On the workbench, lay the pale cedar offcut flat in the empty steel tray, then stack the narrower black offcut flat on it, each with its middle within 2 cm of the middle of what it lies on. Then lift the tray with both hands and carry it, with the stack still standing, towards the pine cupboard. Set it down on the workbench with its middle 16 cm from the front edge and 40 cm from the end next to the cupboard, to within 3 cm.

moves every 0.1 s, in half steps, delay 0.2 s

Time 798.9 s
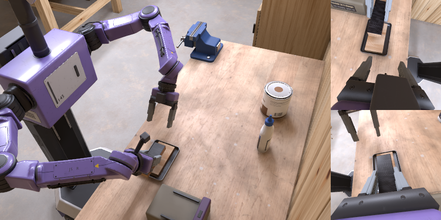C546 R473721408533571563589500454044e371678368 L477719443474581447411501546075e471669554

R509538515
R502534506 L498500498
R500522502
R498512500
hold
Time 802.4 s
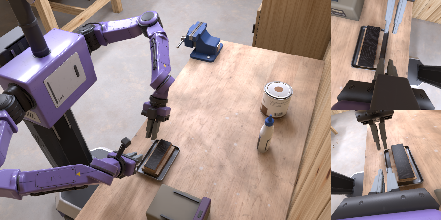C546 R458725409536564568589500454013e355682364 L468726429473582449411500546013e472669540

R498540500 L498540502e504526500
R498526500 L498524502e502514500
R500514500 Le500504502
R500504500 L500504500
hold
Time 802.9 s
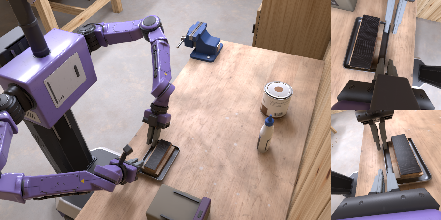C546 R458734409536564568589500454013e356686364 L468735429473582449411500546012e473674539

hold
R500500500500500500487 L500502500500500500487
hold
hold
hold
R502498500 L500500500
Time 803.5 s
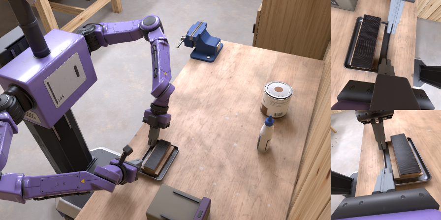C546 R458735409535564568589500454002e356686364 L468735429474582449411500546002e473674539

R502484500 L500486500
R502466500 L500468500
R500444500 L500446500
R498434500 L498436500
R498440500 L498442500e496478502
R500454500 L498456500e498486502
